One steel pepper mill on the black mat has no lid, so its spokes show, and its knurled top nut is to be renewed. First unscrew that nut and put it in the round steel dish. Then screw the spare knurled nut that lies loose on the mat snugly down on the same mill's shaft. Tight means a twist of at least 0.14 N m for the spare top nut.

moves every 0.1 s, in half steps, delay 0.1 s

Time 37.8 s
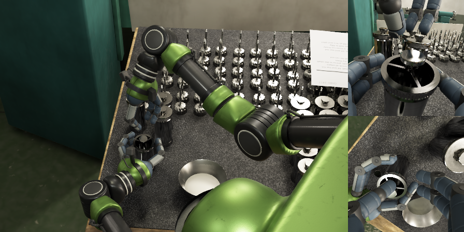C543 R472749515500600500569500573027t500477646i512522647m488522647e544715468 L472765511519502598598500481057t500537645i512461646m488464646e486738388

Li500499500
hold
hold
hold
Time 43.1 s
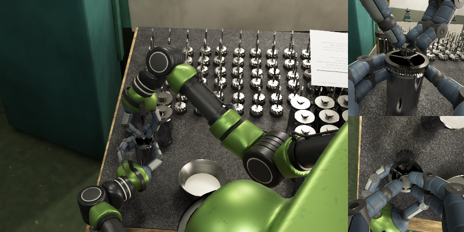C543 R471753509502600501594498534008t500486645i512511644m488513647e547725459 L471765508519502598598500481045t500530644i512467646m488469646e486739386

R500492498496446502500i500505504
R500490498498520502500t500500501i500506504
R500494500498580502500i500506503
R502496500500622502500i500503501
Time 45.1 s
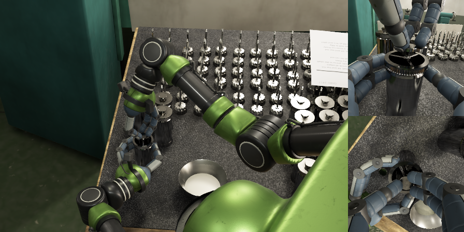C543 R471753509500600501570499571007t500487645i512510646m488512646e544719464 L471765507519501598598500481045t500530644i512467647m488469646e486739385

hold
Rm500499500
R502500498t500502500
R504492498i500500499
R502486500498524500500t500501500
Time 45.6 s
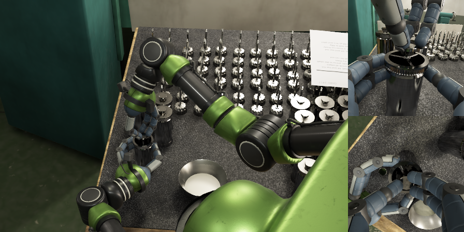C543 R471753509500600501569500572007t500487645i512510646m488512646e544719464 L471765507519501598598500481045t500530644i512467646m488469646e486739385

R502488500500568500500i500501500
R502492500500610500500 L504502500
R502496500500634500500t500498501i500503502m500502501
R500496500500644502500i500502501
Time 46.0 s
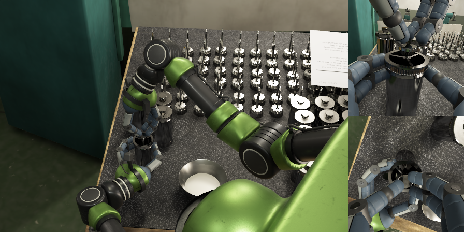C543 R471752509501600501591499541006t500488645i512511646m488511646e546723461 L471765507519501598598500481045t500530644i512467646m488469646e487739385

R500498500500648502500t500498501
R500502500502624504500
R498512498502580504500
R500516498502514502500
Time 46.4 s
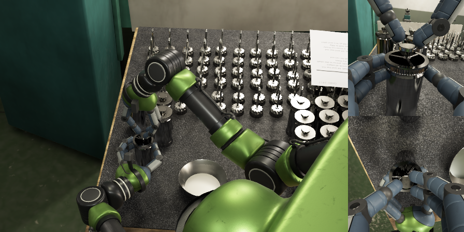C543 R471752509500600500593500463009t500486646i512513647m488513647e549730453 L471765507519501598598500481045t500530644i512467646m488469646e487739385

R500514498500444500500
R502508498500392500500
R502506498500364500500
R502506498500352500500t500499500
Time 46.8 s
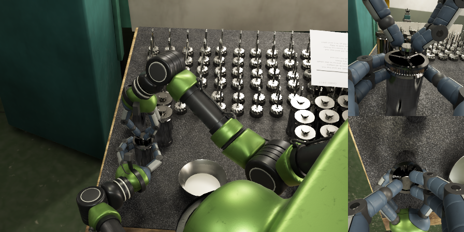C543 R471753509501600501600499494009t500487645i512513647m488512646e549729454 L471765507519501598598500481045t500530644i512467646m488469646e486739385

R502506498498348500500
R502506498498372502500
R502506498496416502500
Rm500502501
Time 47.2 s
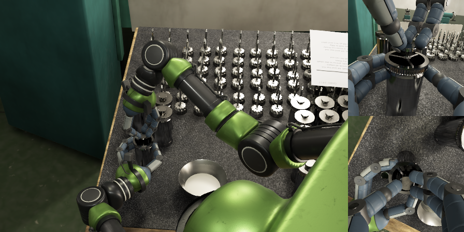C543 R471753509501600501577499564009t500486645i512513647m488512646e545721462 L471765507519501598598500481045t500530644i512467646m488469646e486739385

hold
hold
Rt500499501
R504504498t500494501i500505500m500507501
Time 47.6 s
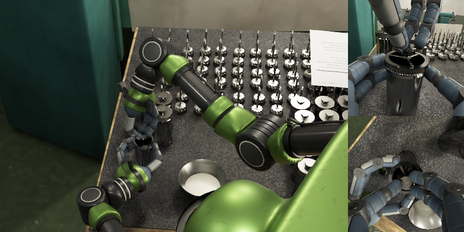C543 R471753509500600501569499572009t500486645i512513647m488512646e544719464 L471765507519501598598500481045t500530644i512467646m488469646e487739385

R504496498t500489501i500509500m500512501
R504490500500506500500t500487501i500508500m500514500
R502486500500546500500t500492500m500507500
R500490500500590500500t500499500m500501500
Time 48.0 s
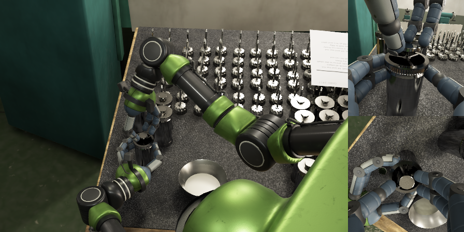C543 R471753509501600500573499568031t500474646i512521647m488524647e545720463 L471765507519501598598500481045t500530644i512467646m488469646e487739385

R500496500500624502500t500503499m500497500
R500496500500640502500
R500498500502646502500
R500500500502642502500
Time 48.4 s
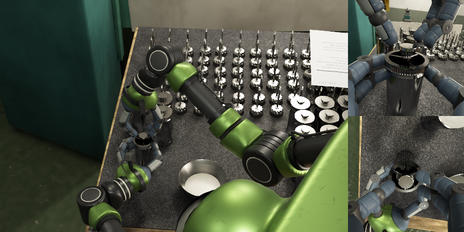C543 R471752509501600500599499512028t500477645i512521647m488522647e548726459 L471765507519501598598500481045t500530644i512467646m488469646e487739385

R498510500502602504500
R500518500502558504500
R500520498
hold
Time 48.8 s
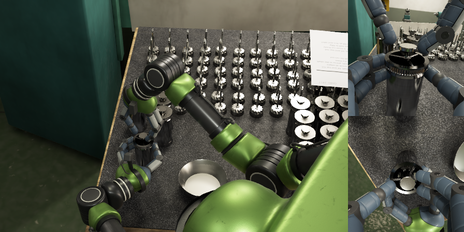C543 R471754509500600500591500459027t500477645i512521647m488522647e549731452 L471765507519501598598500481045t500530644i512467646m488469646e487739385

hold
hold
R502500500
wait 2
R502500500500498500500t500504500i500496500m500495500
R502500500498496500500i500495500
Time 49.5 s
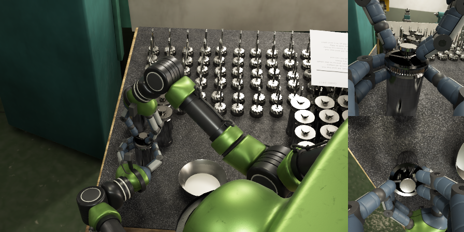C543 R471755509500600501591500458027t500477645i512521647m488522647e550732452 L471765507519501598598500481045t500530644i512467646m488469646e487739385

Rt500504500i500495500m500494500
Rt500504500i500495500m500494500
R500498500500498500500t500504500i500495500m500494500
Rt500504500i500495500m500500499
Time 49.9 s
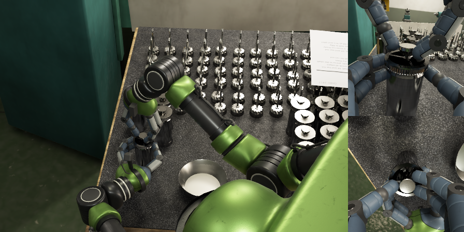C543 R471755509500600500591500459018t500482645i512516647m488517647e550731452 L471765507519501598598500481045t500530644i512467646m488469646e487739385

Rt500500501i500499500m500498499
R502500500500494500500t500504498i500496498m500493497 Lt500475493
R502500500500470500500t500508496i500493497m500490497
R502500498500440500500t500509496m500490497
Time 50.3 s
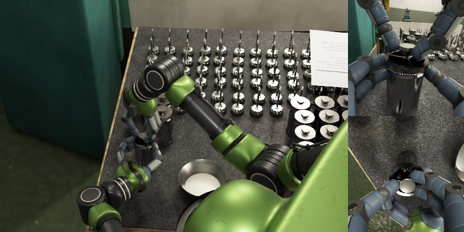C543 R471755509500600500592500461015t500483646i512515647m488516647e550731452 L471765507519501598598500481045t500530644i512467646m488469646e487739385

R500498498500416500500
R500498498500406500500
R500498498500402502500
R502498498500402502500i500493498m500490497
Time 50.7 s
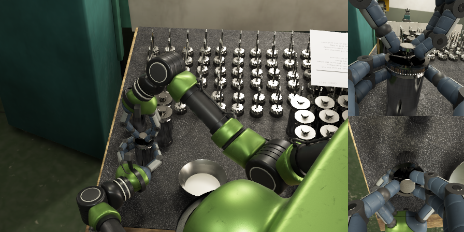C543 R471755509501600500600499498013t500484645i512514646m488515647e549729455 L471765507519501598598500481045t500531645i512467646m488470646e487739385

R502498498500400502500i500494498m500491497
R502498498500400500500t500509497i500493498m500490497
R502498498498400500500m500491497
R502496498498406500500t500510496i500493497m500490496
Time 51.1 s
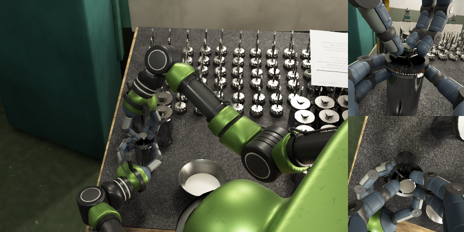C543 R471755509501600501586499551013t500484645i512513646m488515647e547723461 L471765507519501598598500481045t500531645i512467646m488470646e487739385

R502492498498432502500t500511496i500492497m500489496
R502488498t500510496i500493497m500490496
R502488498t500508497i500495498m500492497
hold
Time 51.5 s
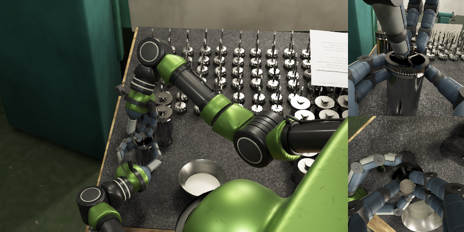C543 R471755509500600500558500582013t500484645i512513646m488515647e543717465 L471765507519501598598500481045t500531645i512467646m488470646e487739385

hold
Rm500491497
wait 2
R506474498502504502500
R514454494502510504500
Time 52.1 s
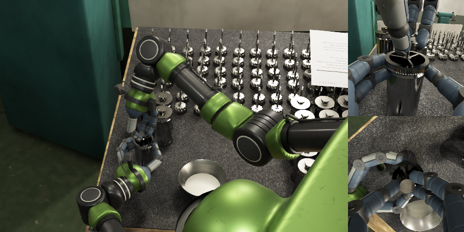C543 R471754509500600500556500583013t500484645i512513646m488515647e543716465 L471765507519501598598500481045t500531645i512467646m488470646e487739385

R541450483504522510500
R569464468506532514500
R597490457507538516500i500494498 L502494500
R612514450507540516500t500510496i500493497m500490496 L504488502
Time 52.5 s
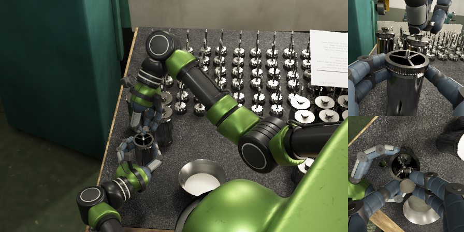C543 R476747507496600502564501577013t500484645i512513646m488515647e547723463 L471765507519501598598500481045t500531645i512467646m488470646e487739385

R620528446507540516500t500511496i500492497m500489496 L506484514
R620536444507540518500i500491497m500488496 L509482528
R618542444507540518500t500511496 L511486538
R610554448507538516500 L513490540
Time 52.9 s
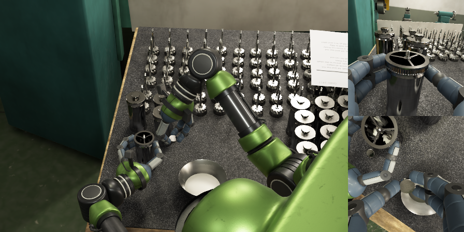C543 R496752498486599510581506559013t500484645i512513646m488515647e570744445 L472764510519502598598500481045t500531645i512468646m488470646e486738388

R585578459506534514500t500509496i500493497m500490496 L509498528
R557600472506528512500t500508498i500495498m500491497 L506502514
R531618483504524510500 L502506504
R514622490504520506500 L500508498
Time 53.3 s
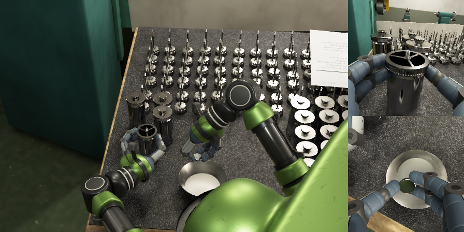C543 R509765492480597516590512543013t500484645i512513646m488515647e585752429 L473764515519502598598500481045t500531645i512468646m488470646e485735392

R506604494504514504500t500508497 L500506498
R504576496504508504500t500510496i500494497
R502544498t500511496i500493497m500489496
Rt500508497i500495498m500491497
